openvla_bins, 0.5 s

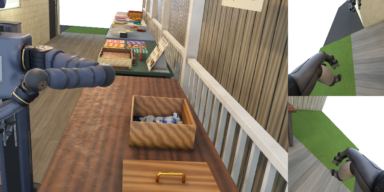R -935 62 1032, -8 94 33, 25 34 -91, 16, tips 15 31 124, 23 62 126, 6 62 125, -10 40 66, -21 39 60. L -461 132 944, -15 95 29, 85 -2 53, 23, tips 15 -28 124, 24 -66 125, 6 -65 125, -10 -40 66, -22 -39 60. Base. Camera 686, 8 -94 -33

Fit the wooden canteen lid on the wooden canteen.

129 128 128 128 128 128 42 128 128 128 128 128 128 128 128 128 128 128 128 128 128 128 129 128 128 128 128 128 62 128 128 128 128 128 128 128 128 128 128 128 128 128 128 128 154 130 158
